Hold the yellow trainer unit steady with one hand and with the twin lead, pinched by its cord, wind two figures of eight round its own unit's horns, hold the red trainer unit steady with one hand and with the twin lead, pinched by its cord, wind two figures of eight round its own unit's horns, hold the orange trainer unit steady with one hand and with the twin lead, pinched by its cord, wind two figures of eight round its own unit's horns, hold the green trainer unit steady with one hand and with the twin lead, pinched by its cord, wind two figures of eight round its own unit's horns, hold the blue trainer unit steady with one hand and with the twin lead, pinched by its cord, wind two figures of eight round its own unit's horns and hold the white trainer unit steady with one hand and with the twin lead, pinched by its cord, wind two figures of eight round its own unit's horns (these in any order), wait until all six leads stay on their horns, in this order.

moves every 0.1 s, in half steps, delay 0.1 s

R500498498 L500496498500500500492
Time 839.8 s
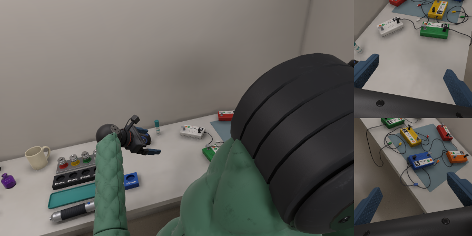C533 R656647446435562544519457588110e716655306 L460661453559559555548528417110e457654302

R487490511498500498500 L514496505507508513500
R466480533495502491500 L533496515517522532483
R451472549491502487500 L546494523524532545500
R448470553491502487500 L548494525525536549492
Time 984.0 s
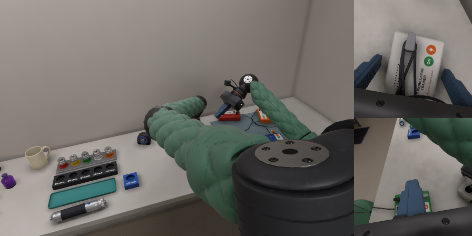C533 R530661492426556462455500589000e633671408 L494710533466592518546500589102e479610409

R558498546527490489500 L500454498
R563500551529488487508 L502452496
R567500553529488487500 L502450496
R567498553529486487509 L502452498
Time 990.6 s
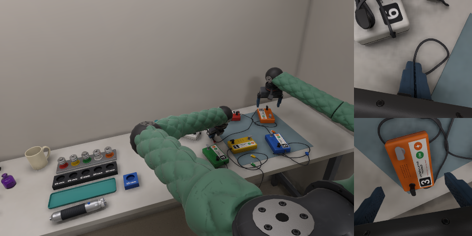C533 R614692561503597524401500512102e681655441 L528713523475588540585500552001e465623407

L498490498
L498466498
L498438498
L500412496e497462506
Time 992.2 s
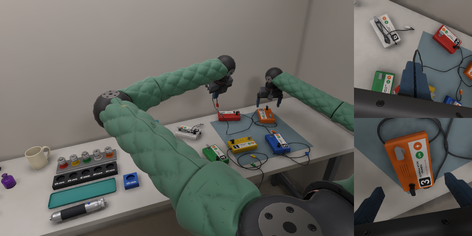C533 R614692561503597524401500511102e681655441 L533642510489588547592492538001e446589399

L518426417498506496500e476472477
L520432408498506496500e474476475
L524448404498506496500e474486475
L525474396498504496500e474498475
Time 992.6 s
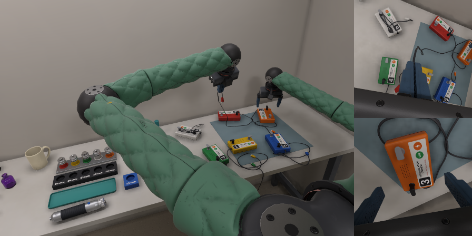C533 R614692561503597524401500512102e681655441 L536627493494588547594489533001e439582392

L525500396e478510480
L522516404498502498500e480516482
L521522412e485516486
L518522423498502500500
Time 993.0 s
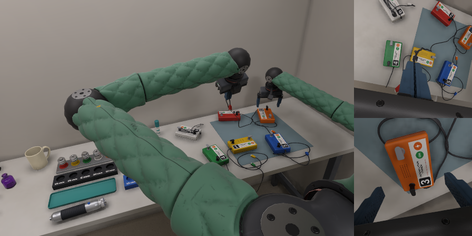C533 R614692561503597524401500511102e681655441 L541627472496588547594487531001e433581386

L514516437
R500494498 L507506467
hold
L498498498
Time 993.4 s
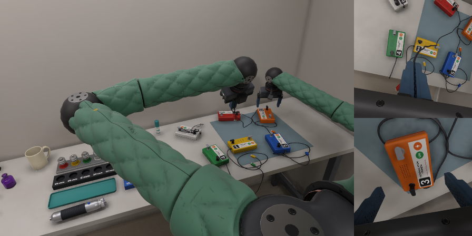C533 R614692561503597524401500511102e681655441 L544630462496588547594488531001e431582384

hold
hold
hold
hold
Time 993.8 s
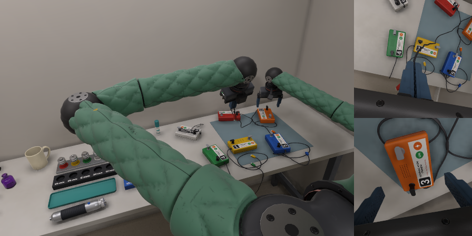C533 R614692561503597524401500511102e681655441 L543630462496589546594488531001e431582384

hold
hold
hold
hold
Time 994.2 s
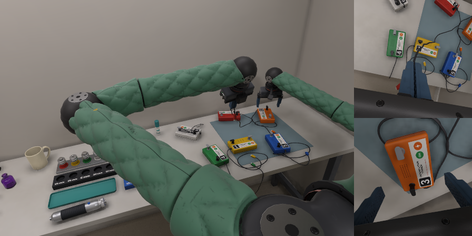C533 R614692561503597524401500511102e681655441 L544630462496589546594488531001e431582384

hold
hold
hold
R498502498
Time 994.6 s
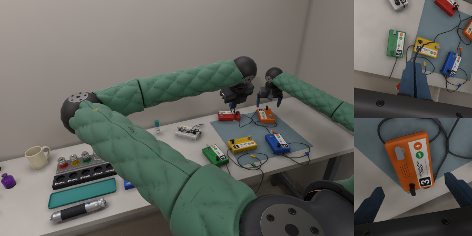C533 R614692561503597524401500511102e681655441 L543630462496589546594488531001e431582384

R494530495
R491560493500498500500
R493572493
R496564496
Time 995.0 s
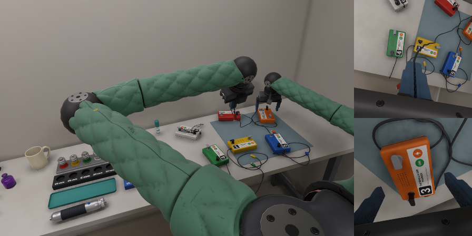C533 R613701560503597524401500511102e680658440 L543630462496589546594488531001e431582384

R498544498
R500532496
R500516496
hold
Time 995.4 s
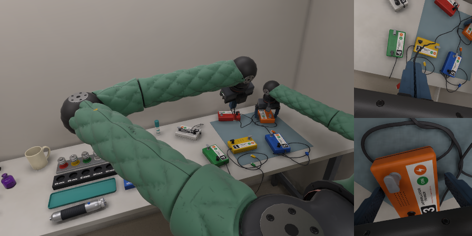C533 R613711560503597524401500511102e678662438 L544630462496589546594488531001e431582384

hold
R498494498500500500466
hold
R498496498
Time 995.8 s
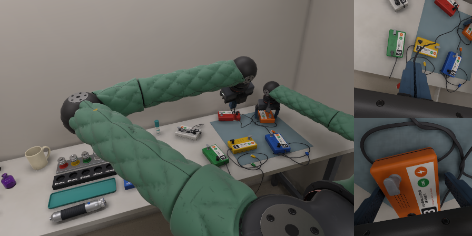C533 R613711560502597524401500511102e678662438 L543630462496589546594488531001e431582384

hold
hold
hold
hold
hold
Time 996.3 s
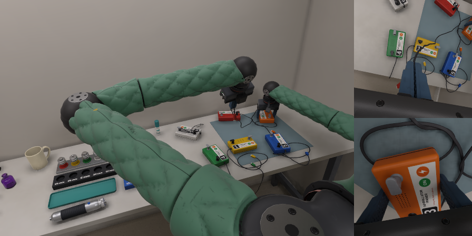C533 R613711560503597524401500511080e678662438 L543630462496589546594488531001e431582384

hold
R500472498
R500444498
R498418498e492468521
R493410493e490466523
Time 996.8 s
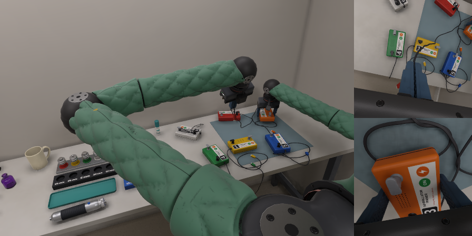C533 R613708560502597524401500511080e678660438 L543630463496589546594488531001e431582384

R472422483500504500500e476476520
R443446472500508500500
R421474464500510500500
R415490463500512500500
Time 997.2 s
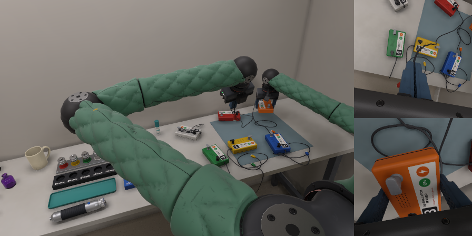C533 R607692557503597524401500513080e678656441 L544630462496589546594488531001e431582384

R416496461500512500500
R416496459500514500500
R418494457500522500500
R422494460500530500500e427506507
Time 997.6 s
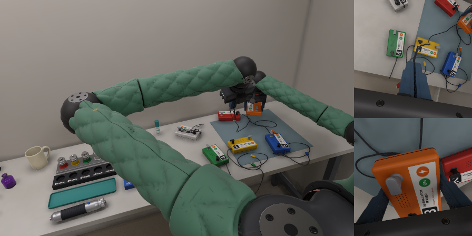C533 R589691550505597523403500523080e668660441 L543630463496589546594488531001e431582384

R428496460500534500500e425504506
R433496465500536500500e423504502
R433496465500538500500e420504500
R433496463500538498500
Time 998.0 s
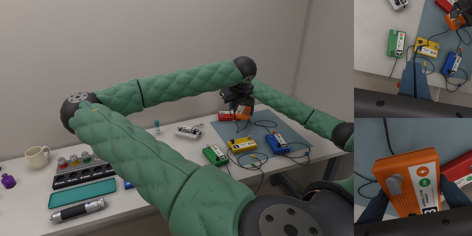C533 R574691542510597521411500545080e655662441 L543630462496589546594488531001e431582384

R434502461500538498500 L502498496
R430508461502540500500
R429514463502540500500
R429518463500538500500
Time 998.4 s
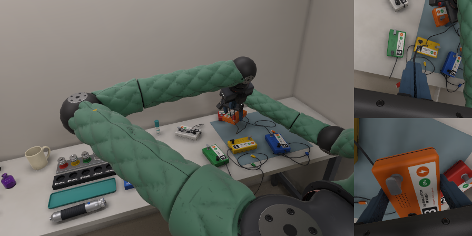C533 R559693535517597517428500569080e640665440 L543630462496589546594488531001e431582384

R439532466500532500500
R451548471502526500500e437506486
R472556483502516500500e457506488
R493554493e473506491
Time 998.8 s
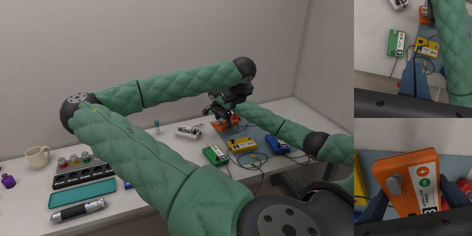C533 R547699529520597513445501583080e627668436 L543630462497589546594488531001e431582384

R502546496e481504494
R504530498
R502512498
hold
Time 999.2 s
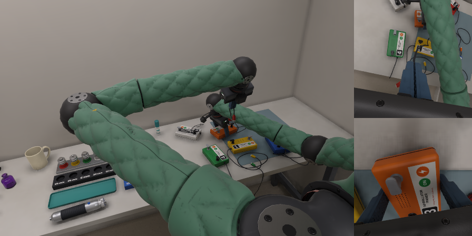C533 R544710528521597512449500586080e625670434 L543630462496589546594488531001e431582385

hold
hold
hold
hold
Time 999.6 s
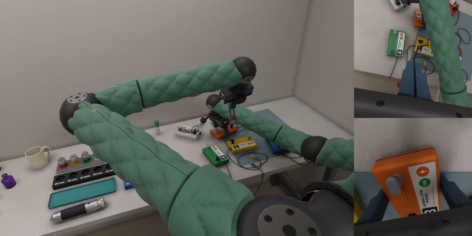C533 R544711528521597512449500586080e625670434 L543630462496589546594488531001e431582384

R504496500
R508496501
hold
hold
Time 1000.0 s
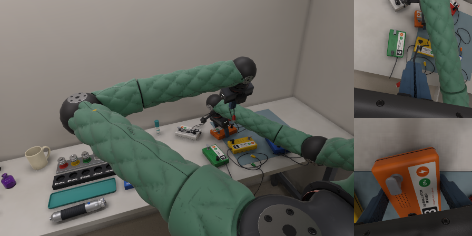C533 R544711528521597512449500586080e625670434 L543630462496589546594488531001e431582384

hold
hold
R502496498500500500522
hold
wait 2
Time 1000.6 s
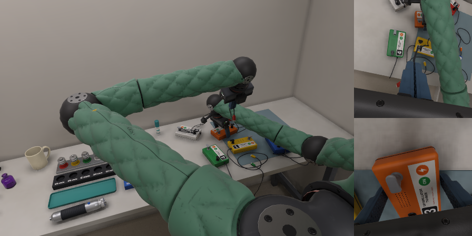C533 R545711528521597512449500586098e626670434 L543630462496589546594488531001e431582384

R502480500
R502448500
R504420500500496502500
R508410501498490502500
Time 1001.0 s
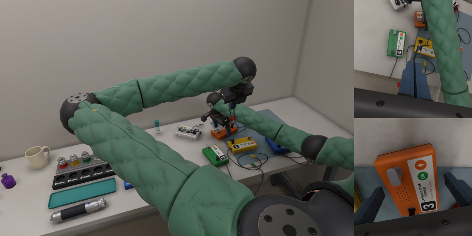C533 R545707528521597513449500586102e626669435 L543630462496589546594488531001e431582384

R511428507498482504500
R515458514497472506500e514474522
R520482516495466508500e522480516
R522490518497462508500
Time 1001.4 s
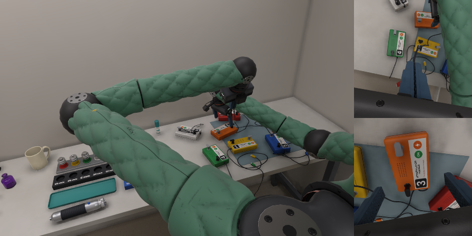C533 R546693530517598514438500578102e630665439 L543630462497589546594488531001e431582384

R518492518497462508500
R520492518499462508500
R520488518499462508500
R522490518501462508500 L502496498
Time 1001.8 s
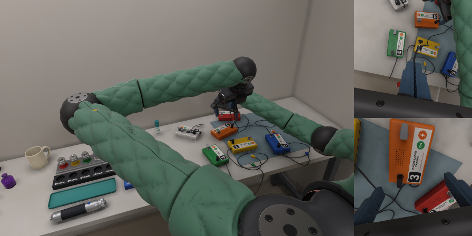C533 R550691534507599515419497558102e637664440 L543630462496589546594488531001e431582384

R518490518501462508500
R520492518503464506500
R520490518503464506500
R520490518503462506500
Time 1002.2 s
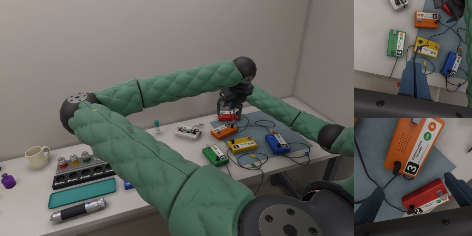C533 R554690539498598517406492533102e644663441 L543630462496589546594488531001e431582384

R522490518505462507500
R520490518507462507500e521486510
R520490520507464507500
R520490520507464507500
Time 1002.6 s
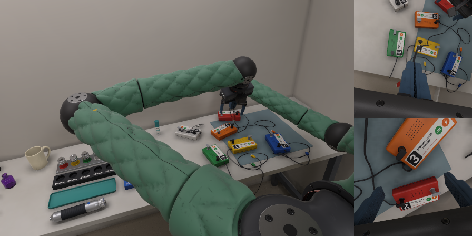C533 R559689543488598519401487506102e651661442 L543630462496589546594488531001e431582384

R520490520509462507500
R520492520510462505500
R518492518510464505500
R518492520510464505500
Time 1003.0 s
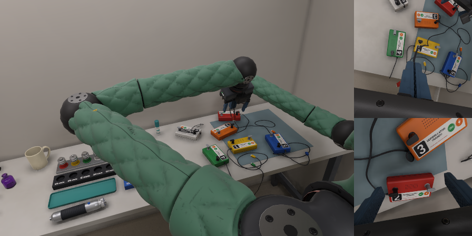C533 R562688547479596520404484478102e657660443 L543630462496589546594488531001e431582384

R512494519510462503500
R504498521508462501500
R500502520506462499500
R498500518506462499500
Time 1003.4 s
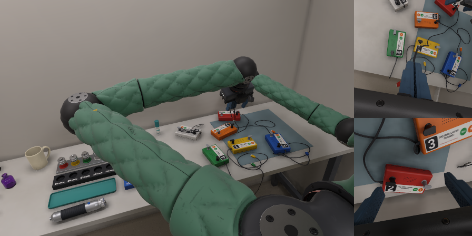C533 R565687551472594520412484455102e660658444 L543630462496589546594488531001e431582384

R498498518506462501500
R500500518506462501500
R500502518506462501500
R498500518508464501500
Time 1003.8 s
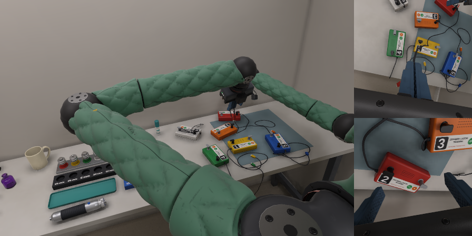C533 R565688557467593515431487429102e658654446 L543630462496589546594488531001e431582384

R498498520508464501500
R500500520508462501500
R498500520508462503500
R498500520510462503500
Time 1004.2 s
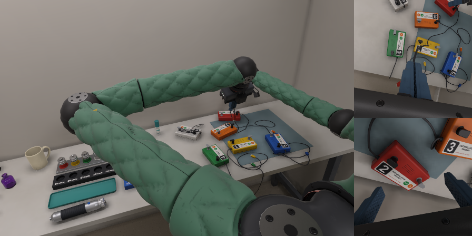C533 R564689561464593510450490414102e654650448 L543630462496589546594488531001e431582384

R498500518510464503500
R500500518510466505500
R498498516510468505500
R499500514510472503500
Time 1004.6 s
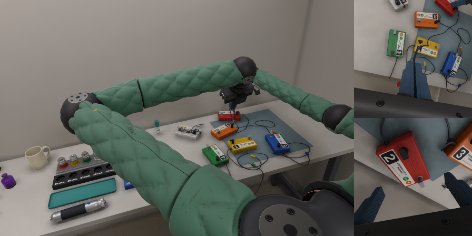C533 R564690566459591505478496402102e648645451 L543630462496589546594488531001e431582384

R499498508506482501500
R502496502502492500500
hold
hold
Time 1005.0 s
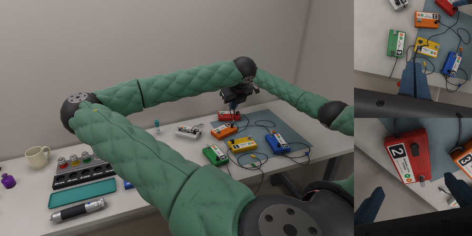C533 R564690568457590503493500400102e644642452 L543630462496589546594488531001e431582384

hold
hold
hold
R496496496
hold
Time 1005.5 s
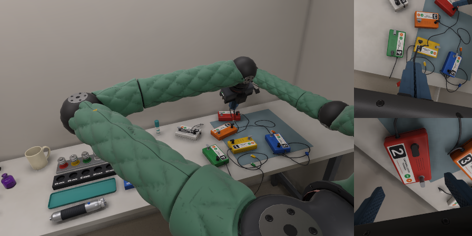C533 R564691568457590503493500400102e644642452 L543630462496589546594488531001e431582384

hold
hold
L508474521
L513452546
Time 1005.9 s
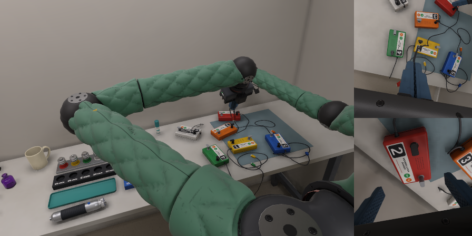C533 R563691568457590503493500400102e644642452 L543630462496589546594488531001e431582384

R502496496 L516440558
L516442558
L514442556
R500494496 L514440556e533480530
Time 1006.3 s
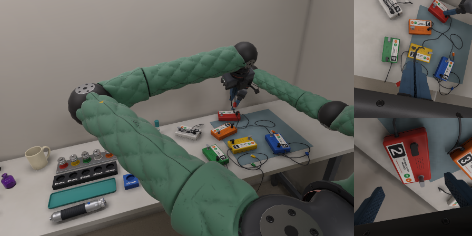C533 R563691568457590503493500400102e644642452 L546620473496589546594488531001e437577389

L511440553e533478528
L507436553e534476526
L501436548
R500496496 L495430548
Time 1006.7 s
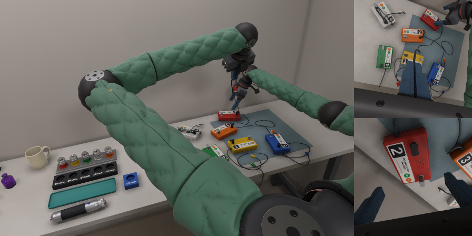C533 R563691568457590503493500400102e644642452 L548608485496589546594488531001e443571394

L493430546
L493430546
L493432546
L494436542
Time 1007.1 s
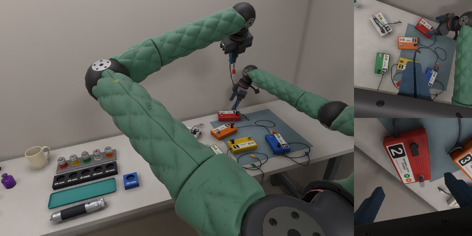C533 R563691568457590503493500400102e644642452 L547594496496589546594488531001e449565397

L496458524
L497482508502500500500
L498496498
hold
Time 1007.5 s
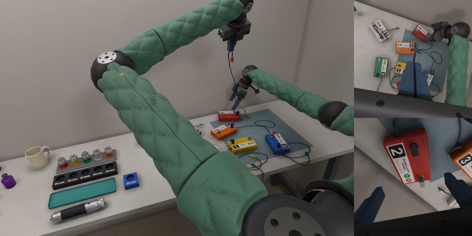C533 R563691568457590503493500400102e644642452 L547586502496589546594488531001e452561399

hold
hold
hold
hold
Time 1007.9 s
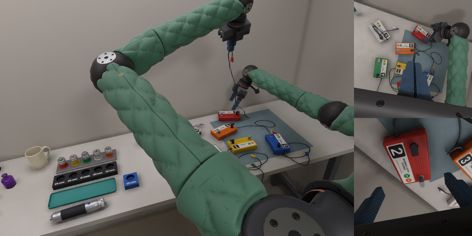C533 R563691568457590503493500400102e644642452 L547586502496588547594488531001e452561399

R492530495500500496500
R484562494501500492500
R485572492
R494560495
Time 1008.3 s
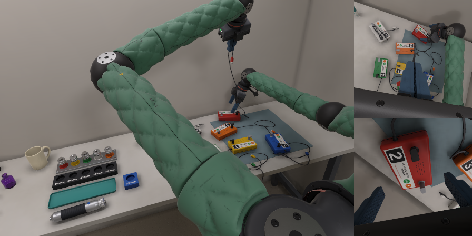C533 R562697568459591502493500400102e640643451 L547586502496588547594488531001e452561399

R501546494 L500496496
R503534494
R503516494
hold
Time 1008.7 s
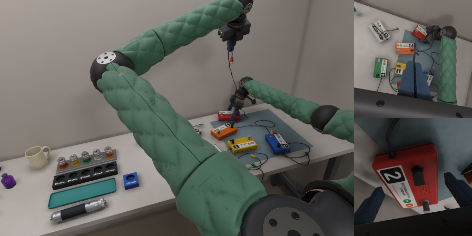C533 R561709568460592503493500400102e636645450 L547586502496588547594488531001e452561399

hold
R501494494500502500466
hold
R502494496500500500500
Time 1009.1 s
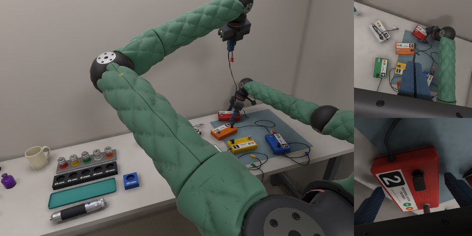C533 R561710568460592503493500400102e636645450 L547585502496588547594488531001e452561399

hold
R501494494
hold
hold
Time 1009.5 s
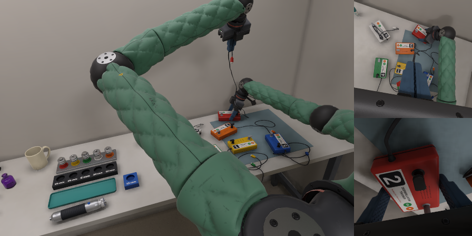C533 R561710568460592503493500400080e635645450 L547586502496588547594488531001e452561399

hold
hold
hold
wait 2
R500462496 L498472496e510494505
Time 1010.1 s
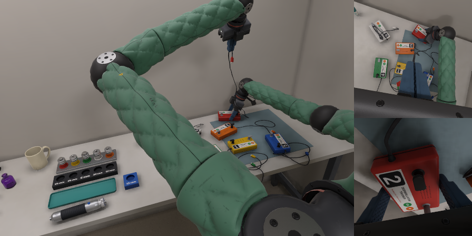C533 R561710568460592503493500400080e636645450 L547586502496588547594488531001e452561399

R498428496e482458514 L498448496e514482505
R495400491500502500500e494454517 L497426492e516474504
R492398483500504500500 L491424485e510474499
R468428457500512498500 L471436471500500502500e491484487
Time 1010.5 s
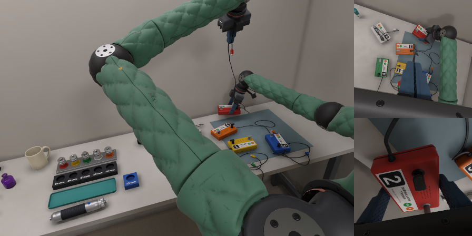C533 R560696567461592503492500400080e641643451 L546575502496588547594488531001e453556398

R445468430498520498500 L448460457e468498475
R430494414496522498500 L435474449500500504500
R430496414498524496500 L431478447498500504500
R431498410498524496500 L435478447498500504500
